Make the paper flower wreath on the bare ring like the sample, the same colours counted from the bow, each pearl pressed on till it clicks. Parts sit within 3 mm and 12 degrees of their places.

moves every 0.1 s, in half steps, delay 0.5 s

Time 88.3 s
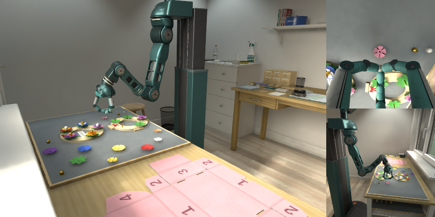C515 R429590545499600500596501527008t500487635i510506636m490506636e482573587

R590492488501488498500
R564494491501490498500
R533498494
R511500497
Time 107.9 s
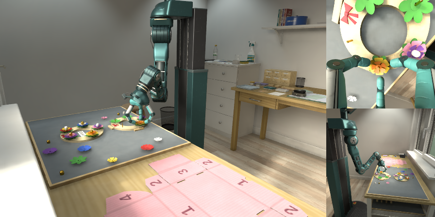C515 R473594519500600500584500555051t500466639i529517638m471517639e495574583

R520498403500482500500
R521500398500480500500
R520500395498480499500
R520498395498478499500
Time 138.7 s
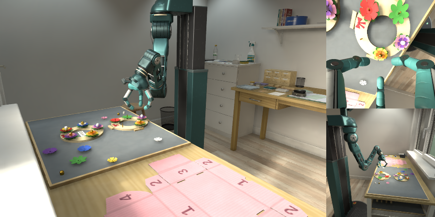C515 R472575518501600500588499547055t500464642i531518642m469518642e493565573

B456502456
R501498503 B449502450
B443503443
R502500501 B437504438
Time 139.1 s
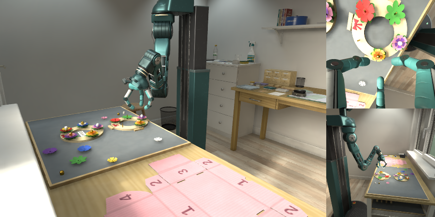C515 R473575522501600500590499545055t500464642i531518642m469518642e496565575

B433504433
B430504432
B428505429
B427505427
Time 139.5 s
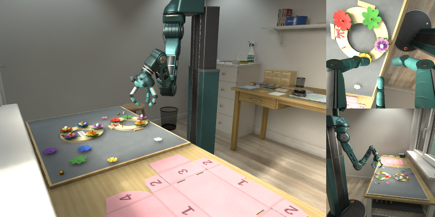C515 R479575535501600500595499532055t500464642i531518642m469518642e507565584

R500500500 B428505428
B429505430
B431505432
B435504437
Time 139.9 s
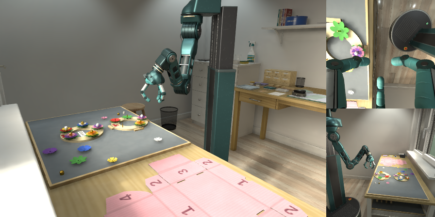C515 R492575554501600500599499513055t500464642i531518642m469518642e528565595

B440504443
B446503447
B453503454
B461502462
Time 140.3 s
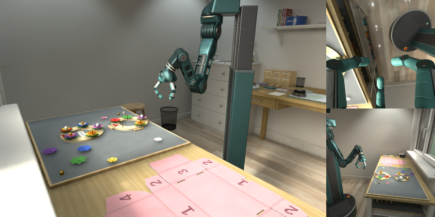C515 R509575570500600499600499492055t500464642i531518642m469518642e553565603

R496502499 B469502471
R496502499 B477501479
B486501488
R498500499
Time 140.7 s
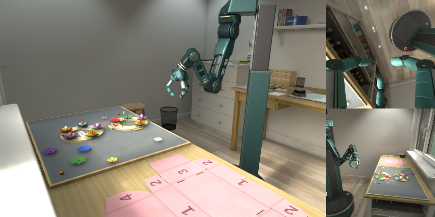C515 R525575580500600499597500475055t500464642i531518642m469518642e575565605

B500501503
B501501509
B501501516
B500501523
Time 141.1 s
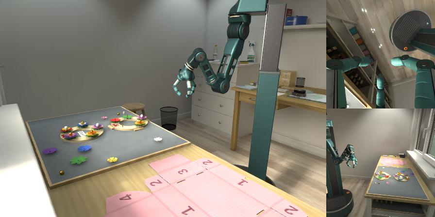C515 R534575584500600499594500467055t500464642i531518642m469518642e587565605

R503500497 B500501531
B499501538
B500501545
B500501551
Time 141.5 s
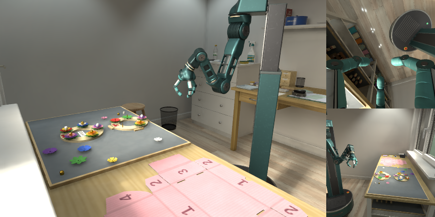C515 R534575582500600499595499469055t500464642i531518642m469518642e588565604

B500501557
B500501562
R501498498 B500501567
B499501571
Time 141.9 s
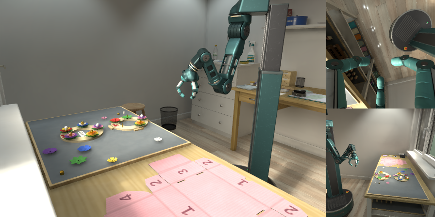C515 R538575572500600499598500478055t500464642i531518642m469518642e589565600

B499501575
R502500501 B499501580
B500501582
B499501584
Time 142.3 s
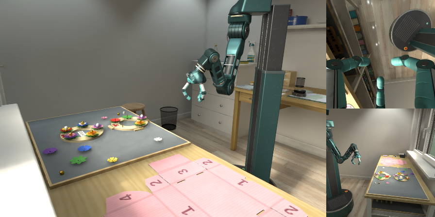C515 R546575557500600500600499495055t500464642i531518642m469518642e592565594

B499501586
R500500500 B499501588
B499501589
B499501588
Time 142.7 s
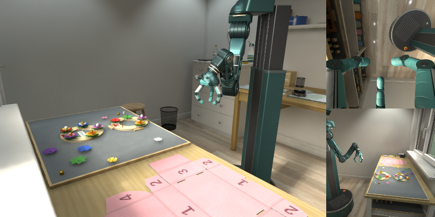C515 R561575540501600500599499517055t500464642i531518642m469518642e597565585

B499501588
B499501587
B499501586
B499502584
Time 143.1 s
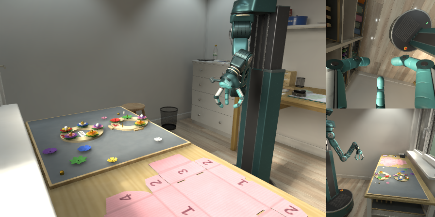C515 R582575524501600500591499541055t500464642i531518642m469518642e606565578

B499502581
B499502577
B499502573
B499502569
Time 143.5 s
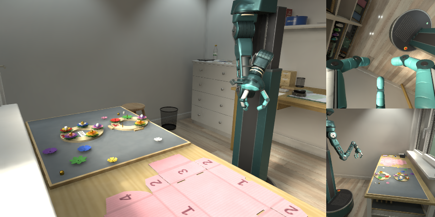C515 R606575515501600500578499563055t500464642i531518642m469518642e616565572

B499502564
B499502559
B499502554
R498500499 B499502548
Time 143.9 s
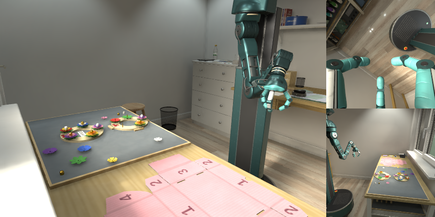C515 R630575512501600500561500579055t500464642i531518642m469518642e626565570

B499502542
B499502536
B500502529
B500502522
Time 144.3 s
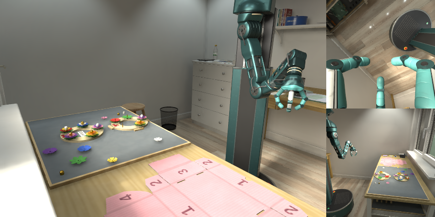C515 R649575513500600500546500589055t500464642i531518642m469518642e634565570

B500502514
R498500499 B500502507
B503502500
B510502492
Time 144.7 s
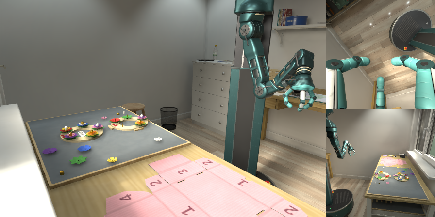C515 R660575516500600500535500594055t500464642i531518642m469518642e640565570

B520502482
B530501469
R496502492 B540500455
B548499446
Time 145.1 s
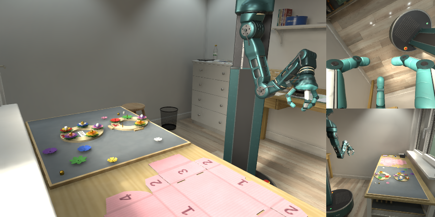C515 R664575517500600500531500595055t500464642i531518642m469518642e642565571

B556497442
R496500499 B562496437
B567495436
B571495437
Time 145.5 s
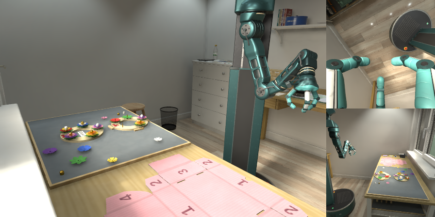C515 R659575508500600500533500594055t500464642i531518642m469518642e639565564

B573494437
B573494438
B571494440
B568494445
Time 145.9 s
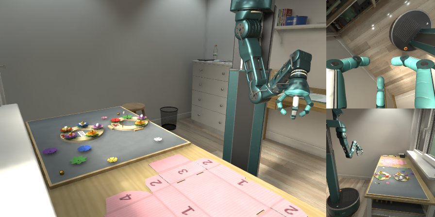C515 R634575484500600500546500589055t500464642i531518642m469518642e624565544

B564495449
B559495456
B552496463
R503498503 B545497469
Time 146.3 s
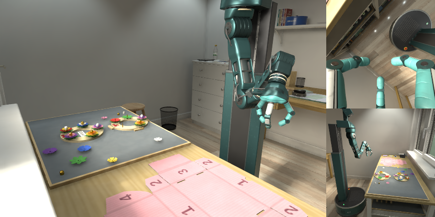C515 R598575458501600500561499579055t500464642i531518642m469518642e599565519

B536497477
B526497483
B516498491
R506498502
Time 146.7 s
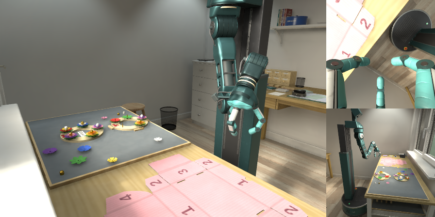C515 R564575441501600500572499569055t500464642i531518642m469518642e574565500

hold
hold
hold
hold
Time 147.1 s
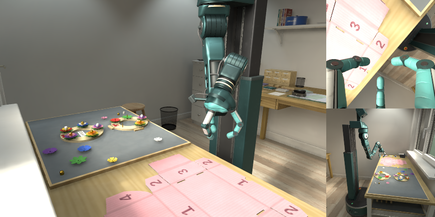C515 R546575433501600500577499564055t500464642i531518642m469518642e558565491

hold
hold
hold
R497500501 B500500500
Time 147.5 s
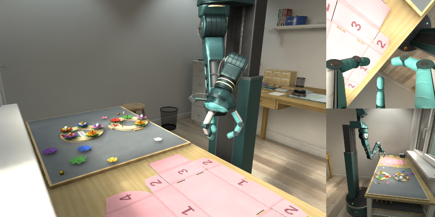C515 R547575433500600500577500564055t500464642i531518642m469518642e557565490

R479502500500504500500
R454506500500506500500
R423510499500512500500
R399512500500516500500
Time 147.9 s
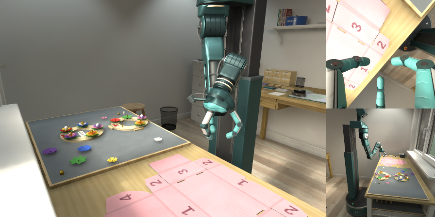C515 R546575433501600500577499564055t500464642i531518642m469518642e556565490

R387514500500516500500
R385514500499516502500
R387514500499516502500
R387514500499518502500
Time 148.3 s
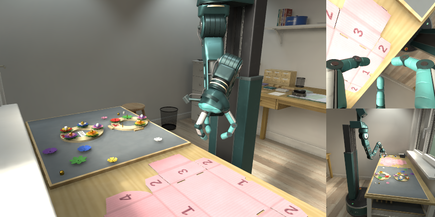C515 R540576433501600500579499562055t500464642i531518642m469518642e555565491

R387514500499518502500
R385514500499516502500
R385514500499516502500
R387514500499518502500
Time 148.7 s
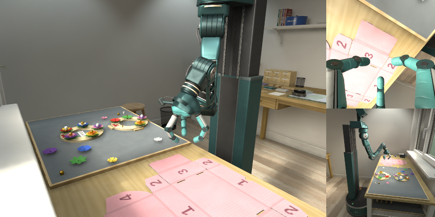C515 R517579433501600500586499552055t500464642i531518642m469518642e546564490

R387514500499518502500
R385514500499518502500
R385512498499516502500
R385512498499516502500
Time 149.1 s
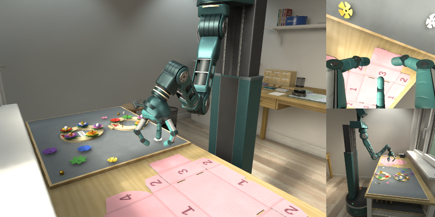C515 R493582433501600500591499541055t500464642i531518642m469518642e537562488

R387514500499518502500
R387514500499518502500
R387514498499516502500
R390512497499516504500
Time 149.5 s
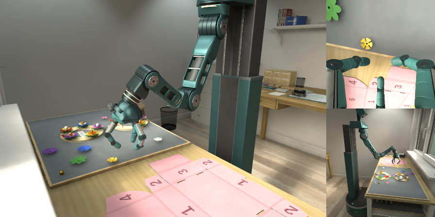C515 R469585433501600500596499529055t500464642i531518642m469518642e525556485

R409510497499514504500
R434506496499510502500
R467504498
hold
